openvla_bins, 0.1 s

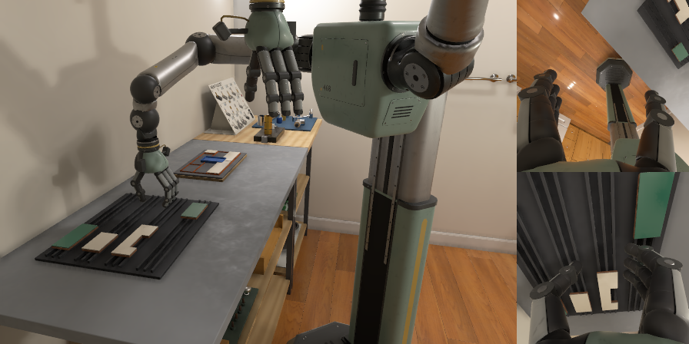R -298 75 1108, 3 94 35, 97 6 -23, 63, tips 0 -41 145, 23 40 147, 0 40 147, -23 40 147. L 14 -130 686, 0 94 34, -42 -31 85, 126, tips 0 76 145, 23 -74 147, 0 -74 147, -23 -74 147. Base. Camera 537, 0 -94 -35

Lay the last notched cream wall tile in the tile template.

126 134 113 128 128 128 130 128 128 128 128 128 128 128 128 128 128 128 128 128 128 128 128 128 128 255 128 128 128 128 128 128 128 128 128 128 128 128 128 128 128
